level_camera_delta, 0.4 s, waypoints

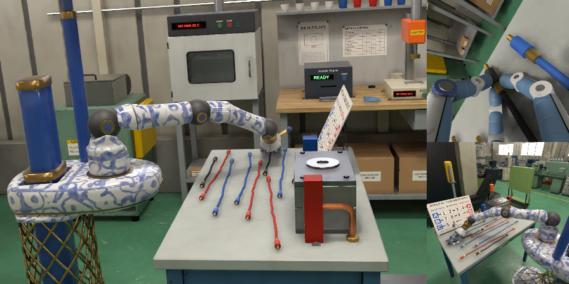R 209 668 2343, 11 57 82, -7 82 -56, 10, tips 0 -17 144, 12 5 146, -10 2 145. Base. Camera 1525, -2 26 97, 100 6 0

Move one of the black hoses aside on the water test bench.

R500500500500500500506t500496499i503502499m497502499 B500500500
